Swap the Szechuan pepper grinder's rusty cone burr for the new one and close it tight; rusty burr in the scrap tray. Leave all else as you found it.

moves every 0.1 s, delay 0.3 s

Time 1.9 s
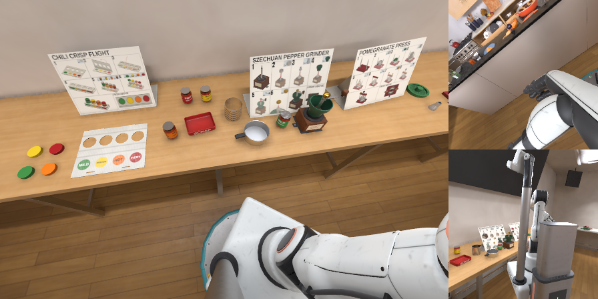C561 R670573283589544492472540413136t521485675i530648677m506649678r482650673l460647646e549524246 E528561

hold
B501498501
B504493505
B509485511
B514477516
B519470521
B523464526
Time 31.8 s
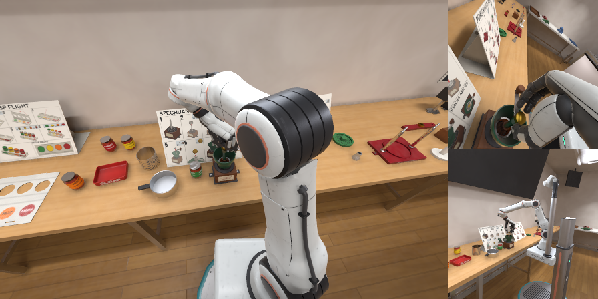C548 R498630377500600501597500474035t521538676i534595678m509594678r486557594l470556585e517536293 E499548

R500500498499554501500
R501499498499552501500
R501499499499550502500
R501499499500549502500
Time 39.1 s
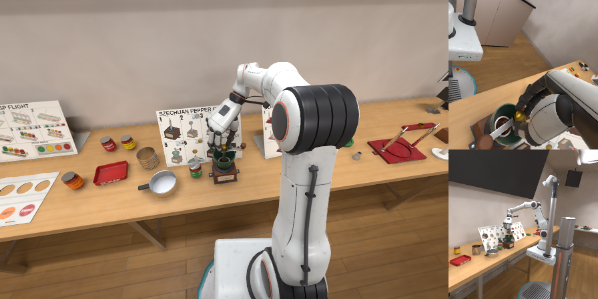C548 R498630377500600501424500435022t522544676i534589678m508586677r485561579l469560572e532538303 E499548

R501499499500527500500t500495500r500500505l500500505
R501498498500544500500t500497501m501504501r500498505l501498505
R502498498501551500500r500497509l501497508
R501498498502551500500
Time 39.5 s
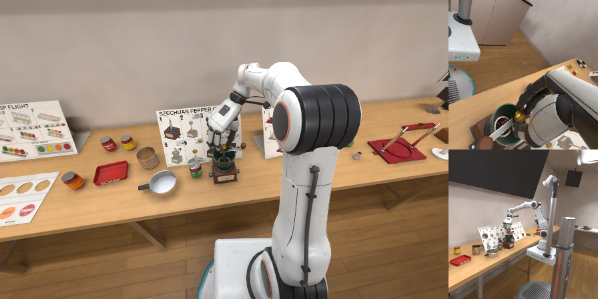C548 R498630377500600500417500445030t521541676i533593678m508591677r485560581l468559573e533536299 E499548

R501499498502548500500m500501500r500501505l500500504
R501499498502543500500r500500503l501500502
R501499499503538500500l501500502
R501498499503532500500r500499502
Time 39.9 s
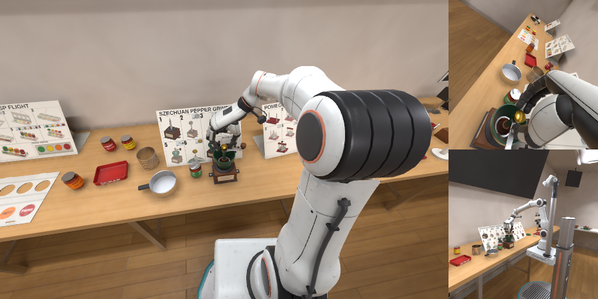C548 R498630377501600498400501507034t521538677i533595678m509594678r486558590l469556581e536531284 E499548

R501498498502526500500l501499501
R501499498502524499500
R501500499501524499500
R501499499501522499500
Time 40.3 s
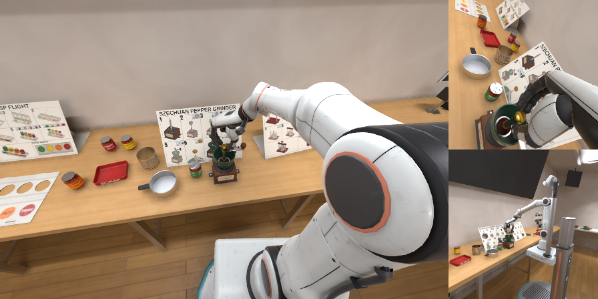C548 R498630377500600499423501564035t521539677i533595678m509595678r486558593l470556584e536528264 E499548

R501499499501519499500
R500499500501517499500
R501499500501517499500
R501499500501518499500
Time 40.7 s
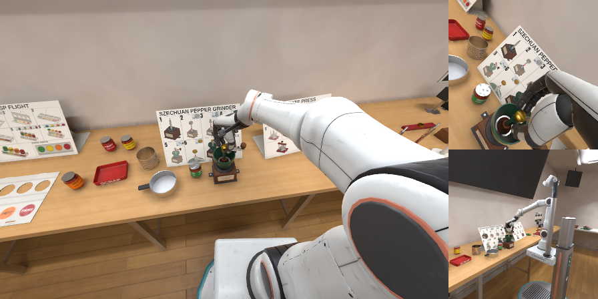C548 R498630377500600499450501586035t521539677i533595678m509595678r486557593l470555585e538528256 E499548

R500499499501518499500
R500500499501518499500
R501500500500519499500
R501499500500519499500
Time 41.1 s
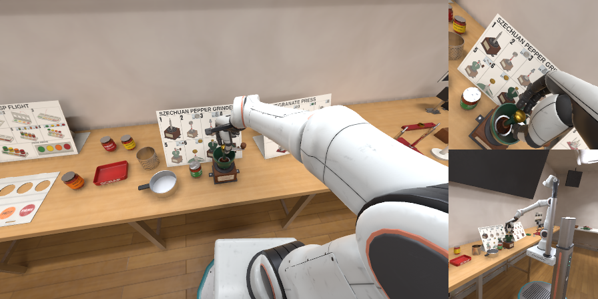C548 R498630377500600499474501597035t521539677i533595678m509595678r486557593l470555585e539528254 E499548

R501499500500520499500
R501499500500520499500
R501500500500522498500
R501500500500531498500
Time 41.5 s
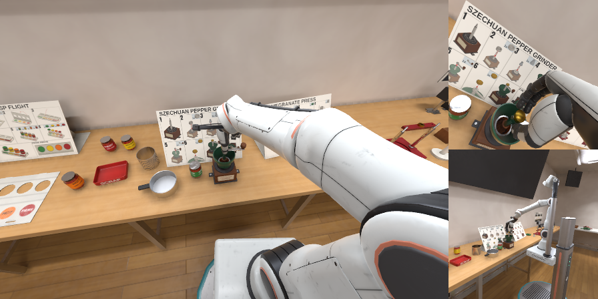C548 R498630376499600499503501600035t521539677i533595678m509595678r486557593l470555585e539528255 E499548

R500499500500540499500
R500499500500545499500
R500500500500549498500
R500500500499552498500
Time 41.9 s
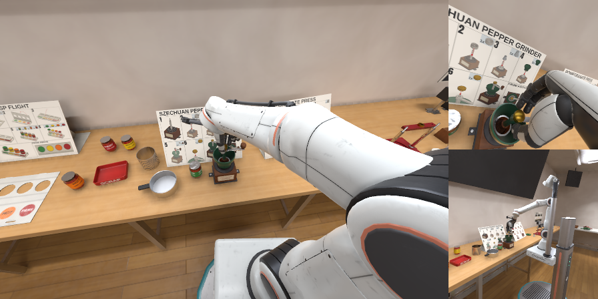C548 R498630376499600500543501590035t521539677i533595678m509595678r486557593l470555585e536528263 E499548

R500501499498553499500
R500501499498554499500
R500501500498554499500
R500501500498555500500
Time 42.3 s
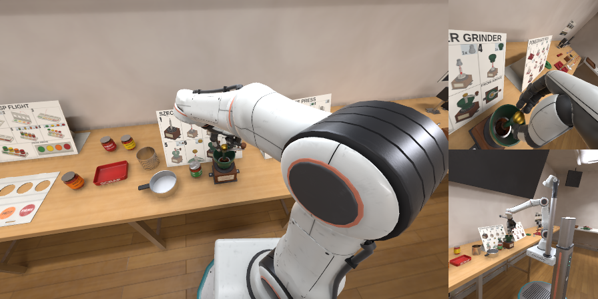C548 R498630376499600501593500536035t521539677i533595678m509595678r486557593l470555585e523531281 E499548

R500501499498554500500
R500501499499554500500
R501500500499554501500
R501500500499554501500
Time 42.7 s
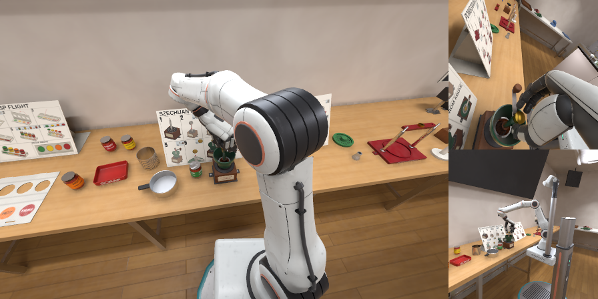C548 R498630376500600501594501466035t521539677i533595678m509595678r486557593l470555585e516538297 E499548

R501500499499552501500
R501499499499551501500
R502498499500549502500
R502498499500541502500
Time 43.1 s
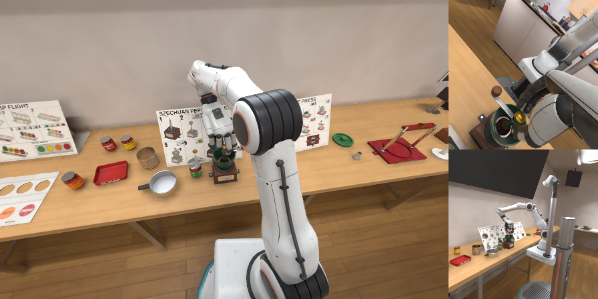C548 R498630376501600501530500404035t521539677i533595678m509595678r486557593l470555585e519546312 E499548

R501498499500523502500
R500498499501507502500
hold
hold
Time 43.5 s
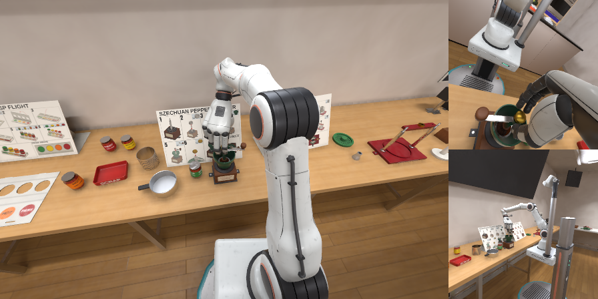C548 R498630376501600499465500406035t521539677i533595678m509595678r486557593l470555585e526544311 E499548

hold
hold
R502500499
hold
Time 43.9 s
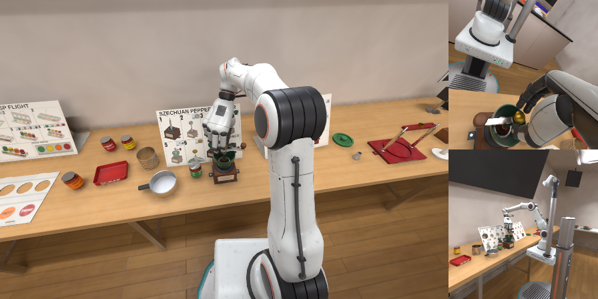C548 R498630376500600500463500407035t521539677i533595678m509595678r486557593l470555585e526543311 E499548

hold
hold
R501499498t500505500i500496500m500496500
Rt500511500i500490500m500490500
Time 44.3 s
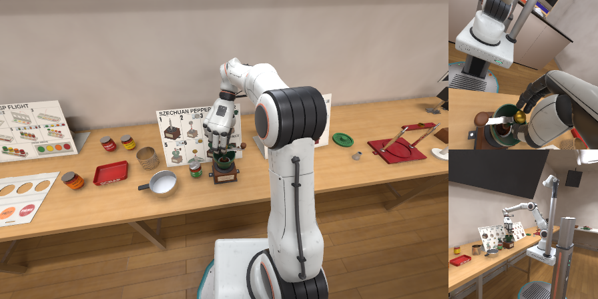C548 R498630376500600500463500407035t521539677i533595678m509595678r486557593l470555585e527543311 E499548

Rt500503499i500498499m500499499
Rt501508498i500497499m500498499r500500498l500501498
Rt501514495i499497498m500497497r500500496l501500496
R501499500500497500500t502518494i499493498m500493497r500500496l501501496
R501499499500481500500t502517495r500500496l501501496
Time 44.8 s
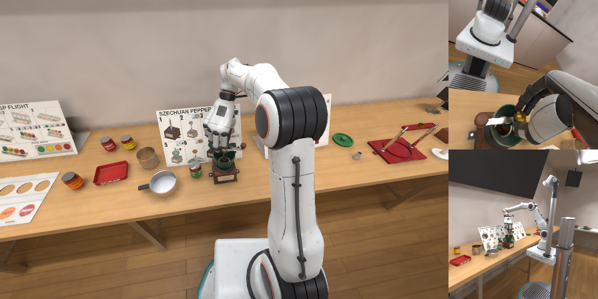C548 R498630376500600500463500407025t521543677i533589678m509590677r486557593l470555585e527543310 E499548

R500499498500463500500i499494499m499493498r500501496l501501496
R500498498500454500500t501515496r500501496
R500499498500450499500r500501496l500501497
R500499498500449499500t500516495m500495498r500501496l500501497
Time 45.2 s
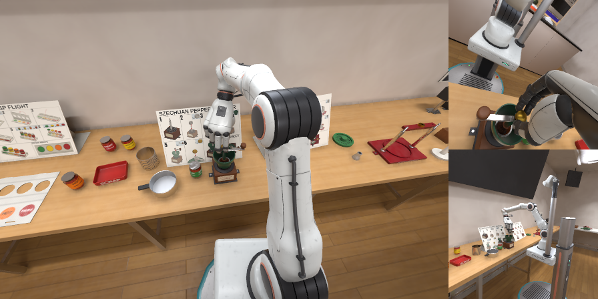C548 R498631376499600501491500400019t522547676i533586677m509588676r486558587l470557579e523545312 E499548

R501499498500448498500
R502499498500448498500i500496498r500501497l500501497
R502499498500449499500
R503499498500449499500r499502498l500501498
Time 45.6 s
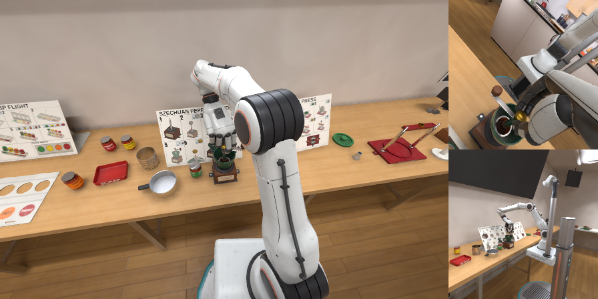C548 R498630376498600500562501422019t522546676i533585677m508587676r486559583l470558575e516544307 E499548

R503499498501449499500
R503499498501449499500t499518495m500496499r499502498
R504498498501448499500
R504499498501448500500t499517495
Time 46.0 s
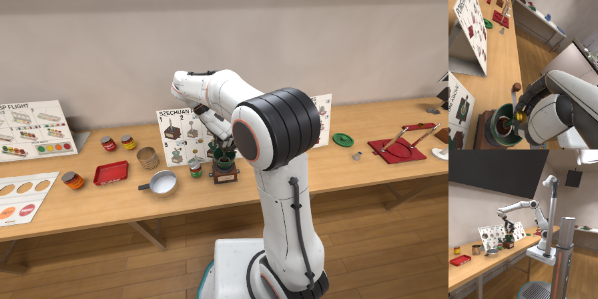C548 R498630377499600499597501478019t522545676i533585676m508586676r486560580l469559573e516538297 E499548

R504499498501449500500m500497499
R505499499501450500500t499518495
R505499499501451500500
R504499499501457501500
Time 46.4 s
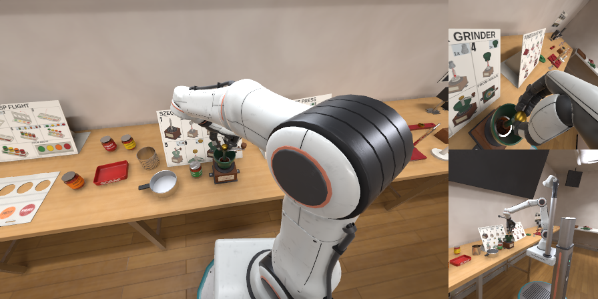C548 R498630377500600499585501553019t522545676i533585676m508586676r485561579l469559572e526530278 E499548

R504499500501466501500
R504500500501470501500
R504500500501472501500i499496499
R504500500501477502500t498516495m500496498
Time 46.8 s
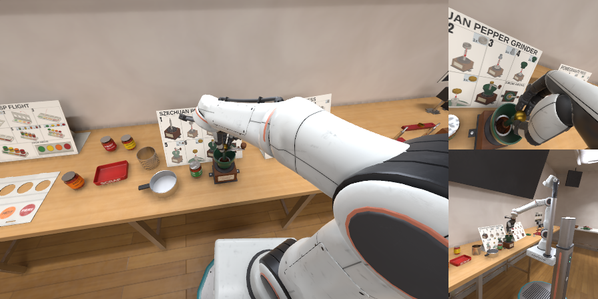C548 R498630377501600498533502594019t523546676i534586676m508587676r485561579l469559572e537528262 E499548

R504500501501481501500t497516495
R503500501501482501500
R503500501501482501500
R503499501501482501500
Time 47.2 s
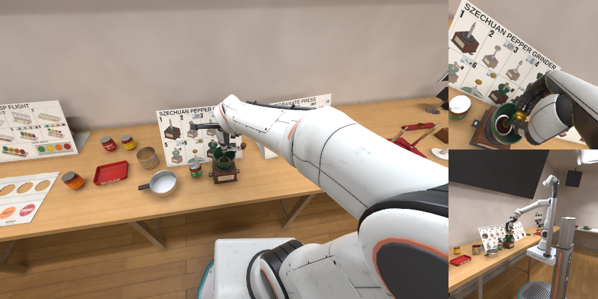C548 R498630376501600499495501600019t523547676i534587677m508587676r485561579l469559572e539528255 E499548

R503499501500482501500
R503499502500482501500
R502499502500482501500
R502499502500482501500
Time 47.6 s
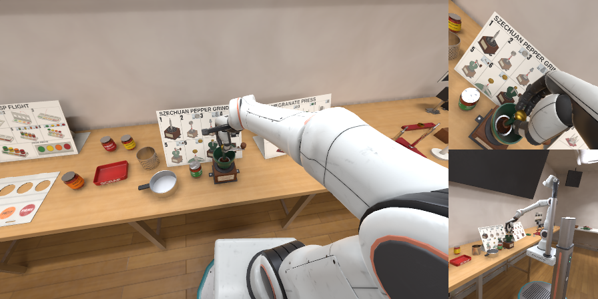C548 R498630376501600500468501595019t522547676i534587677m509588676r485561579l469559572e539528254 E499548

R502499502500482501500
R502499502500481501500
R501499502500477501500
R501498502500473501500
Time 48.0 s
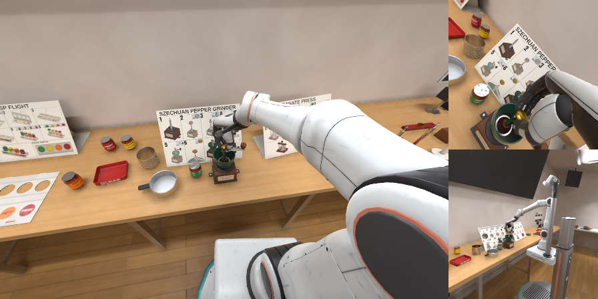C548 R498630376501600500444501583019t521547676i534587677m509588676r485561579l469559572e538528257 E499548

R501498502500471501500
R501498502500466501500
R501498502500460501500
R500498502499456501500
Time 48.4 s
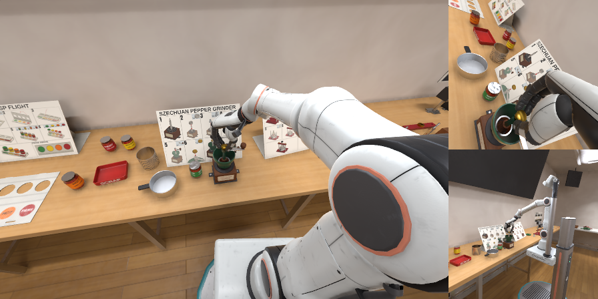C548 R498630376501600500415501553019t521547676i534586677m508588677r485561579l469559572e536528267 E499548

R500498501499453501500
R500498501498450501500
R499498501498449500500
R499498501498456500500
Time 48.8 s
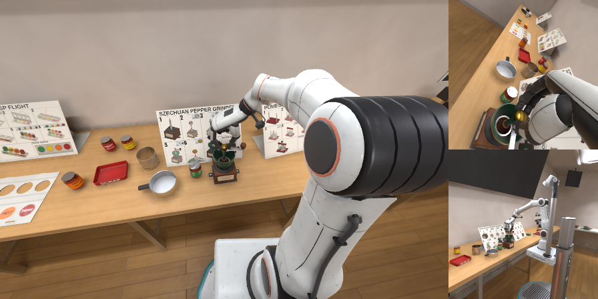C548 R498630376501600502400501500019t521547676i534587677m508588677r485561579l469559572e536530281 E499548

R499498500498475500500
hold
R499498499499499499500
hold
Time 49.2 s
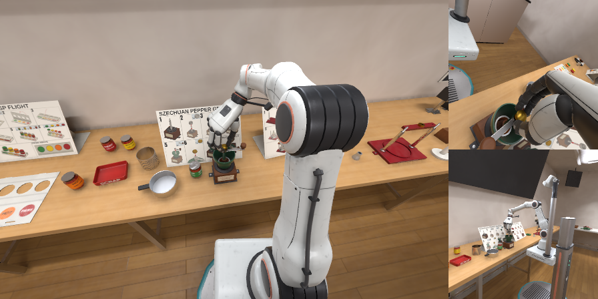C548 R498630376499600501423500436019t521547676i534587677m509588677r485561579l469559572e532538302 E499548

R499498499499500500500
Rt501515496i499494499m500493498
hold
Rt500510497i499496499m500496498
